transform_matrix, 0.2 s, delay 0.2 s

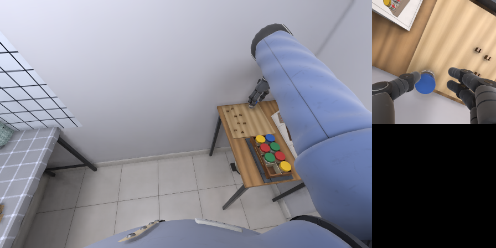R 940 -530 109, -3 0 -100, -48 88 1, 57, tips 0 -40 176, 15 39 178, -15 39 178. Base. Camera 135 -7 894, 61 -1 -79, -2 -100 0
matrix: -0.875 -0.483 -0.028 0.940 -0.484 0.875 -0.004 -0.530 0.027 0.010 -1.000 0.109; gripper: 0.057; thumb: 0.000 -0.040 0.176; index: 0.015 0.039 0.178; middle: -0.015 0.039 0.178
base: 0.000 0.000 0.000

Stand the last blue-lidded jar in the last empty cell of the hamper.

matrix: -0.888 -0.461 -0.011 0.982 -0.461 0.888 -0.004 -0.536 0.012 0.001 -1.000 0.105; index: 0.015 0.040 0.178
